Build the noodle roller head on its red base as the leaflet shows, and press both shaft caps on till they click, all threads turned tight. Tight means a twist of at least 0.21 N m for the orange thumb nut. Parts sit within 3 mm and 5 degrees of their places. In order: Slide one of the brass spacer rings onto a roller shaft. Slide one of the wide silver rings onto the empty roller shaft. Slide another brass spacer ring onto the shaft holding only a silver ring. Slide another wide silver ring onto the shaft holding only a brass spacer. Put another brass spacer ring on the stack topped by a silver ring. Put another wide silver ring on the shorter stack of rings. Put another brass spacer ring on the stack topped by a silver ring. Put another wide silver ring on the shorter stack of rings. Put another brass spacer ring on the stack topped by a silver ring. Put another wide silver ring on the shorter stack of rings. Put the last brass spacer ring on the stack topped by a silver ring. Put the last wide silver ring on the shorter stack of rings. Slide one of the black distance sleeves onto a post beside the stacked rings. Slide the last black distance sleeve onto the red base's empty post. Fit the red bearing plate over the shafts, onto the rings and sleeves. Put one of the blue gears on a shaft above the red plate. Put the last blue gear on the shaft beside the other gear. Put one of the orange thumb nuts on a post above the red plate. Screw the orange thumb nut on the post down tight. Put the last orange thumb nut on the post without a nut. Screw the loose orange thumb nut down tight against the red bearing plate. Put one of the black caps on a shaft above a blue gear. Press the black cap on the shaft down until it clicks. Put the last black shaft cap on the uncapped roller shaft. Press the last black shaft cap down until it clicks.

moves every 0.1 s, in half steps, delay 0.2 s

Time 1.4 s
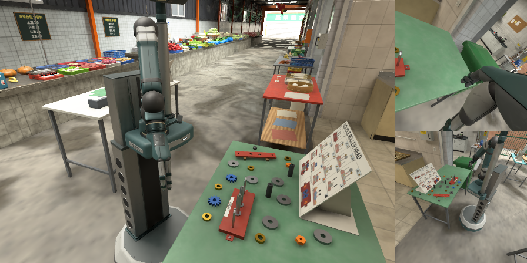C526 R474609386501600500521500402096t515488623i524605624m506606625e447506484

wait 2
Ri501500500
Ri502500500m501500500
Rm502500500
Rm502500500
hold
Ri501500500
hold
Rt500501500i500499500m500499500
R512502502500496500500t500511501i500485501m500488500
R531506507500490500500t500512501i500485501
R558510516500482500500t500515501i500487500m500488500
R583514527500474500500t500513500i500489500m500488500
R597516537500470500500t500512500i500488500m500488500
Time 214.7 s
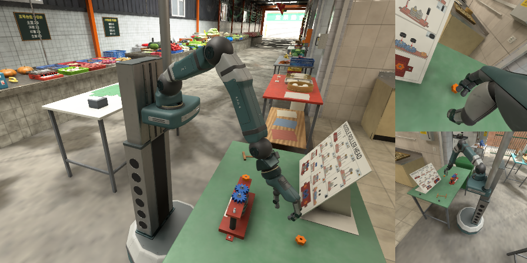C526 R579646379504600504561501421039t515520624i524574625m507574625e519525439

R535522449495492505500
R524514466496494501500
R513508482
R505502493498498500500
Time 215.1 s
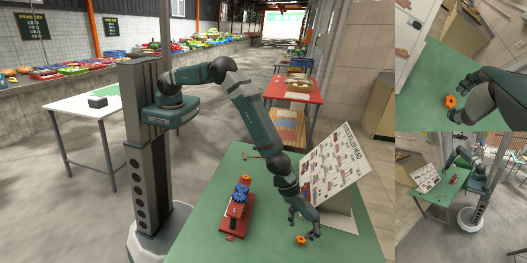C526 R586651368500600502566502425039t515520624i524574625m507574625e522538435

hold
hold
hold
hold
hold
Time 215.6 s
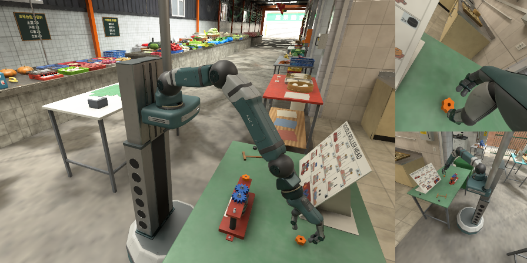C526 R587651367500600501566501425039t515520624i524574625m507574625e522539435

R502500502
hold
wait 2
R500512500
R500524500
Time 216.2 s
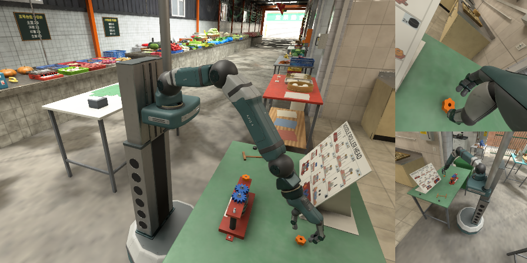C526 R587651368500600501566501425039t515520624i524574625m507574625e522539435

R500534500
R500536500t500505500i500495500m500494500
R500530500t500502500i500499500m500499500
R498522502t501512498i499494499m499494498
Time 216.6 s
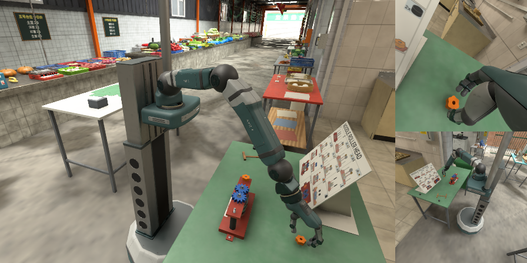C526 R587658368500600501566501425038t515520624i524573625m507573625e523544434

R500510500t500503500i500496500m500495500
Rt500502500m500496500
Rt500498501i500501501m500501501
Rt501513497i499496499m500496498
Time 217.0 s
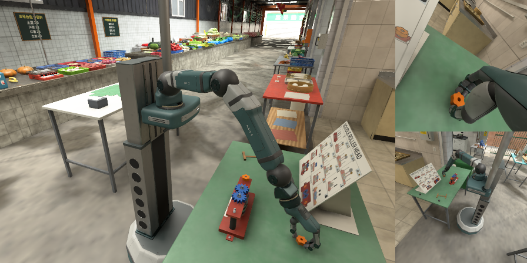C526 R587661368500600501566501425027t516526624i523569625m506568625e523546433

R498498500t502524493i499490497m499490496
R496482501t503531488i499484495m499484494
R489464502500502500500
R466454506500504500500t502528489i498483495m500485494
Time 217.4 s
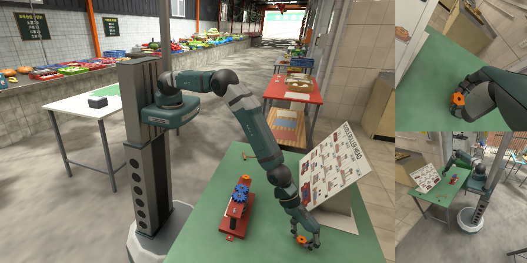C526 R587659368500600501566501425023t516530623i524568625m506567624e523545434

R439454512500506500500t502527490i497484495
R416452516500510500500t501525491i497485496m500486495
R404448518500512500500t501523492i498487497m500488496
R399446519500512500500t501521493i498488497m500489496
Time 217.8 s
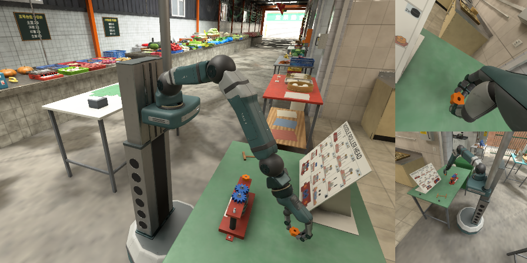C526 R578651370500600500564500423022t516530624i524567625m506566624e520535434

R399448521502512502500t501519494i498489497m500490497
R397450519502512502500t500517495i498491497m500491497
R397448519502514502500t500515495m500492497
R402448517502514500500t500515496i499492498
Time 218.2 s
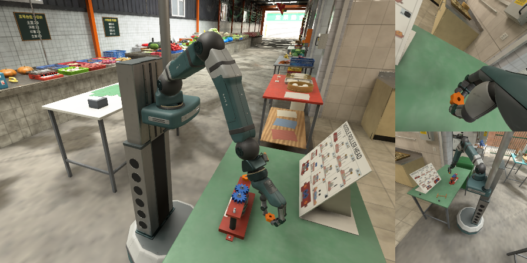C526 R557640374501600500557500418023t516529624i524567625m506566625e510517437

R406452516502514500500m499493497
R423466513502512502500t501518495i499491498m499492497
R444482508502508502500
R467506502
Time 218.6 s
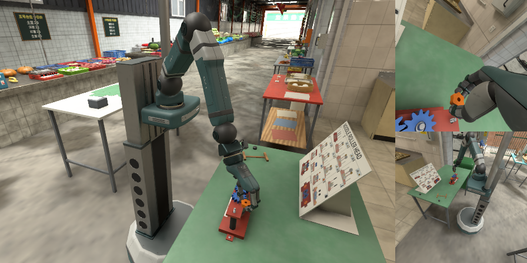C526 R536629379501600500547500412023t516528624i524567625m506566625e496501443

R486520500500502500500
R496518499
R498508500
hold
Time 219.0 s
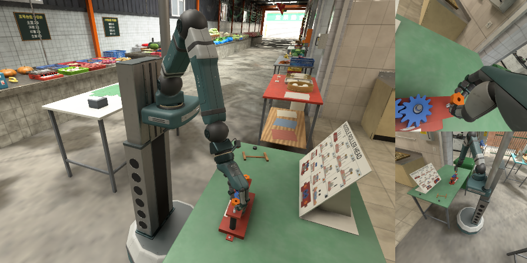C526 R532631379500600500545500411023t516528624i524567625m506566625e495502442

hold
R498508500
R498518500t500517495
R500520500
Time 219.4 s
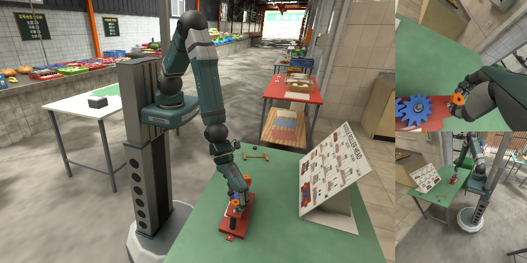C526 R531631379500600500545500411023t516528624i524567625m506566625e495502442

R500520500t500513496i499494498m500494498
R500518500t500504499i500498499m500498499
R500516500t500499500i500501500m500501500
R500510500500500500500t500497500i500503500m500503500
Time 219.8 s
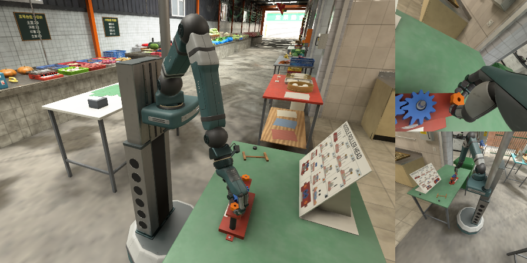C526 R531636379500600501545500411024t516528624i524567625m506566625e496505439

Rt500495500i500505500m500505500
Rt500492500i500508500m500508500
Rt500494500i500504500m500505500
hold
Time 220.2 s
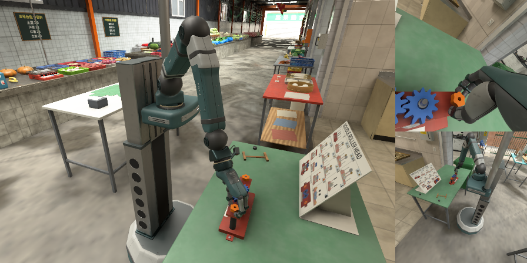C526 R531637379500600501545500411034t515523624i524573625m506572625e497506438

R512498490m501500500
R530494477500496500500
R537496474
R532496477500496500500
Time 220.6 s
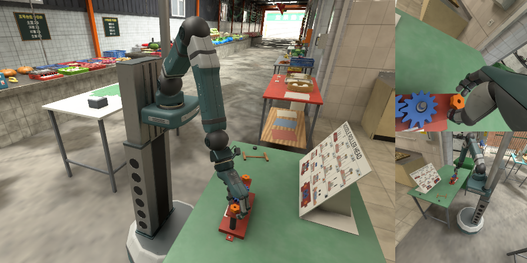C526 R534637377500600501546501411043t515516624i524575625m506574625e498507438

R522498477t500510500
R511498471498500500500t498513499
R499500469498502500500t495515499
R489500472500504500500t492514499
